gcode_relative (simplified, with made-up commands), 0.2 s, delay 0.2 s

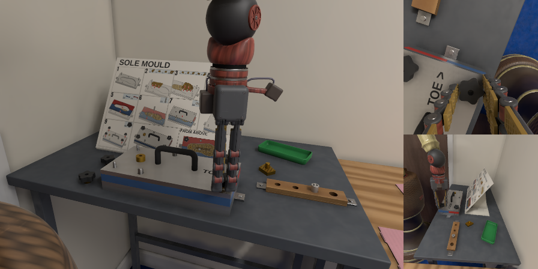R 440 -209 80, 0 0 -100, -95 -30 0, 36. Camera 17 -252 320, 92 19 -35, 21 -98 3

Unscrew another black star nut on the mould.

G91 G1 X-0.1 Y0.5 Z-0.1 A0.0 B0.1 C0.3 S44.1
